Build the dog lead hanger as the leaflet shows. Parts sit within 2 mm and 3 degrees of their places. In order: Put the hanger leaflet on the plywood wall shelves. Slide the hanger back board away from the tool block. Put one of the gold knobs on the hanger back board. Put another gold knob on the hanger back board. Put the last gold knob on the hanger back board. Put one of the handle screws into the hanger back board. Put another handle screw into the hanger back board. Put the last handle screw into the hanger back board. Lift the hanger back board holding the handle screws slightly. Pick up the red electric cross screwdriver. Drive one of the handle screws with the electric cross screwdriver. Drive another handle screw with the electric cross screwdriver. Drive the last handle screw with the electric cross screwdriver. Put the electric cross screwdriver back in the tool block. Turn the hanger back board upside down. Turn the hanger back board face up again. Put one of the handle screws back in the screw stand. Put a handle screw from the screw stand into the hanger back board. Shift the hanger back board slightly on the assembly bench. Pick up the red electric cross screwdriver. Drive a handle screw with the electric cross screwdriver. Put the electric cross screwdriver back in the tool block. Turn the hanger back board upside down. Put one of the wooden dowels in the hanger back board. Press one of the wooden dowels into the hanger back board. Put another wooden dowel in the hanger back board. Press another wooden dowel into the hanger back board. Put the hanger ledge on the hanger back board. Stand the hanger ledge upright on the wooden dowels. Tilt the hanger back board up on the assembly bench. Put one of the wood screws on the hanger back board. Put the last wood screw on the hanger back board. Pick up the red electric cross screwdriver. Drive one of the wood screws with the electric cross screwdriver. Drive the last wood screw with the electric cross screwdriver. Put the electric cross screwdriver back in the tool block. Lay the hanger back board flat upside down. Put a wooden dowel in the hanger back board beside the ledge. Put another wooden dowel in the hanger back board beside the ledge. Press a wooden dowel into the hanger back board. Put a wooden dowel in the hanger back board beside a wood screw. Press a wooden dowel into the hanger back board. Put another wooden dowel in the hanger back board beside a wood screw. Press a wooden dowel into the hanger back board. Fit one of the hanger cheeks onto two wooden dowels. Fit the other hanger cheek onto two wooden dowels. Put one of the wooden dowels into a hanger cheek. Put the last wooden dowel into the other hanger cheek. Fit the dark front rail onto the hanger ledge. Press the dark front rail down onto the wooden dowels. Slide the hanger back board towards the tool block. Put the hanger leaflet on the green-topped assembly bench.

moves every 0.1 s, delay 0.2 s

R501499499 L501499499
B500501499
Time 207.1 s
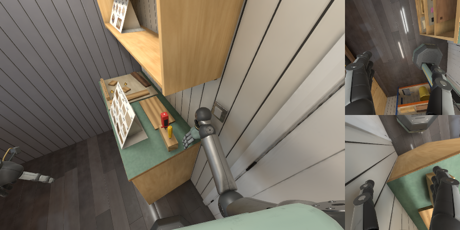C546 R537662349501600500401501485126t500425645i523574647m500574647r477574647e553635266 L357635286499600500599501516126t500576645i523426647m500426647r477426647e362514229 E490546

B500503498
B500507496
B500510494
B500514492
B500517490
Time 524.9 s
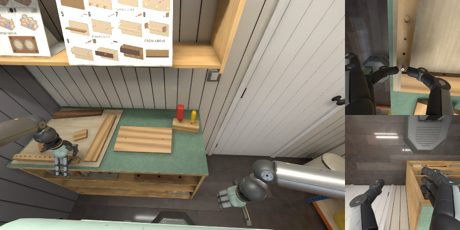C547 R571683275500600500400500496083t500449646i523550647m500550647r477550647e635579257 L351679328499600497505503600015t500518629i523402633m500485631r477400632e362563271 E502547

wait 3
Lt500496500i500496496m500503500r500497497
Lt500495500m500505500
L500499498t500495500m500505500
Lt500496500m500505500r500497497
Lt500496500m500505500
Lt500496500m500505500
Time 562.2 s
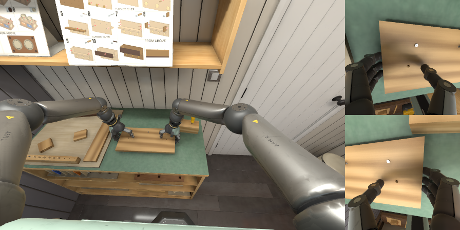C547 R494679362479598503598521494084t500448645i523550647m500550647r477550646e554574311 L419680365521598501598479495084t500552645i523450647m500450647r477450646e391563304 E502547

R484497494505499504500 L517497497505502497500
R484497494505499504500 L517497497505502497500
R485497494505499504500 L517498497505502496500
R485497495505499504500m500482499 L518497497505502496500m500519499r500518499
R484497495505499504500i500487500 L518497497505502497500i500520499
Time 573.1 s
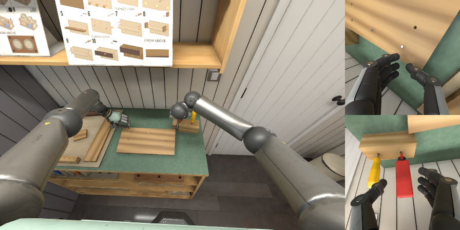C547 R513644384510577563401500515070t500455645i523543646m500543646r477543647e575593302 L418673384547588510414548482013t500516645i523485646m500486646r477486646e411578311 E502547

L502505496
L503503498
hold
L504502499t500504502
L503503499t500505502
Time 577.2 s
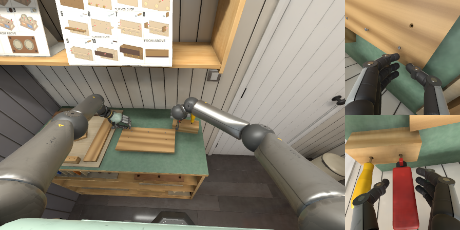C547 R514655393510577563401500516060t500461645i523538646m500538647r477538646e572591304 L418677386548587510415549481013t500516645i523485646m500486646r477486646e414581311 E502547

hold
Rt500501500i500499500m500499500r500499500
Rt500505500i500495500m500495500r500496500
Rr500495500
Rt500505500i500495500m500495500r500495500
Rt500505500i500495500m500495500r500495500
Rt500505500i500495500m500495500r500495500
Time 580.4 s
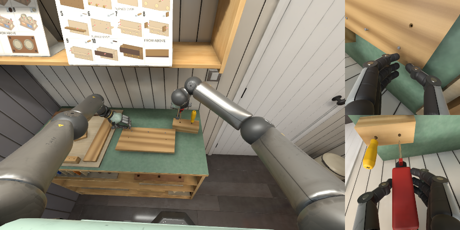C547 R514632393510577563401500516035t500473644i523526646m500526647r477525647e570585307 L418677386548587510415549481012t500516644i523485646m500486646r477486646e414581311 E502547

R478501491499491500500
R467502487499487500500 Lt500510502
R459503485499484501500
R456504484499482501500
R454504483499482501500 Lt500510503
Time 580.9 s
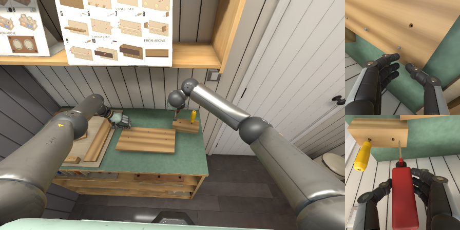C547 R505633390503578563400500504035t500473644i523526646m500526647r477525647e568586307 L418677386548587510415549481012t500516644i523485646m500486646r477486646e414581311 E502547

R454503483500482501500
R455503484500481501500
R457503484501481501500
R458504485501482502500e488496502 Lt500510504
R459504485501485502500
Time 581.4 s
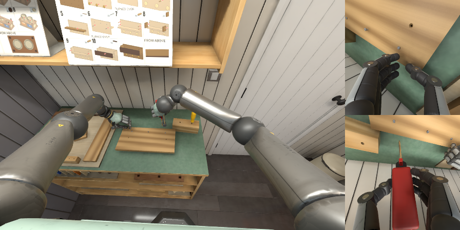C547 R482636383483578560403499474035t500473644i523526646m500526647r477525647e563586308 L418677386548587510415549482012t500516644i523485646m500486646r477486646e414581311 E502547

R464503487502488502500
R475506490502492501500
R489509495 Lt500510504
R497506497500499501500
hold
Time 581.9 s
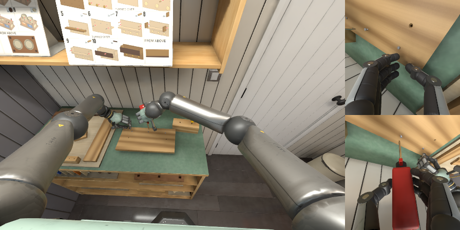C547 R460639376466576555414498449035t500473644i523526646m500526647r477525647e556585308 L418677386548587510415549482012t500515644i523485646m500486646r477486646e414581311 E502547

hold
hold
Lt500511503
hold
hold
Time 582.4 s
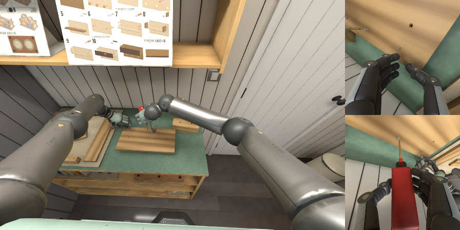C547 R458641376464576554415498447035t500473644i523526646m500526647r477525647e555586308 L418677386548587510415549481012t500515645i523485646m500486646r477486646e414581311 E502547

hold
hold
hold
hold
hold
hold
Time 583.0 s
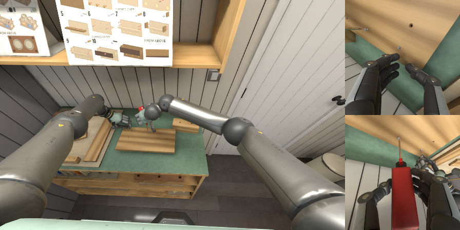C547 R458641376464576554415498447035t500473644i523526646m500526647r477525647e555586308 L418677386548587510415549481012t500515644i523485646m500486646r477486646e414581311 E502547

R502501499t500540479i500476491m500474490r500476491
R503503499
R503504499
R502502499
R501501500
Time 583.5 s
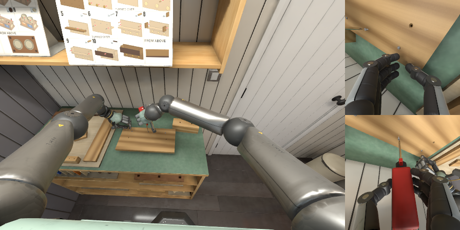C547 R459642376464576554415498447035t500473644i523526646m500526647r477525646e556587308 L418677386548587510415549482012t500515644i523485646m500486646r477486646e414581311 E502547

R500501500
R500501499
R501501498
R501502499
R501503500
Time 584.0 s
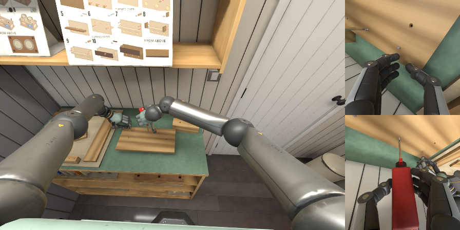C547 R459644376464576554415498447035t500473644i523526646m500526647r477525646e556587307 L418677386548587510415549482012t500516644i523485646m500486646r477486646e414581311 E502547

R501503499
R501505499 Lt500511503
hold
R501506500 Lt500511503
hold
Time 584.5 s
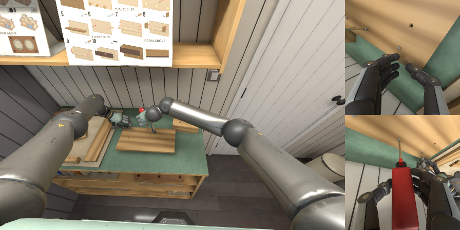C547 R458644376464576555415498447035t500473644i523526646m500526647r477525646e556588308 L418677387548587511415549482012t500516645i523485646m500486646r477486646e414581312 E502547

hold
hold
R502506499
R502507499
hold
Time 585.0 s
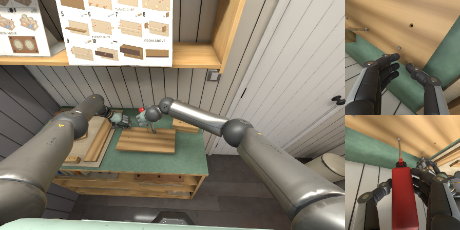C547 R458645377464576555415498447035t500473644i523526646m500526647r477525646e555588308 L418677387548587511415549482013t500516644i523485646m500486646r477486646e414582312 E502547

R502507499
hold
Lt500510503
R502507499
hold
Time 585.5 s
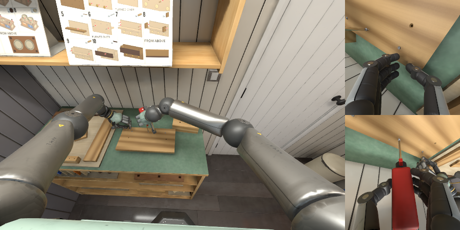C547 R458645377464576555415498447035t500473644i523526646m500526647r477525646e555588308 L418677387548587511415549482013t500516644i523485646m500486646r477486646e414582312 E502547

R502507499
hold
hold
R502507499
hold
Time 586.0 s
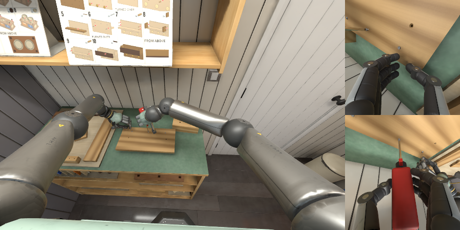C547 R458645377464576555415498447035t500473644i523526646m500526647r477525646e555588308 L418677387548587511415549482013t500516644i523485646m500486646r477486646e414582312 E502547

hold
R502507499
hold
R502508499
hold
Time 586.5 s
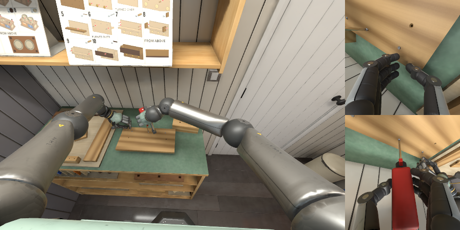C547 R458645377464576555415498447035t500473644i523526646m500526647r477525646e555588308 L418677387548587511415549482013t500516644i523485646m500486646r477486646e414582312 E502547

Lt500509503
hold
hold
hold
hold
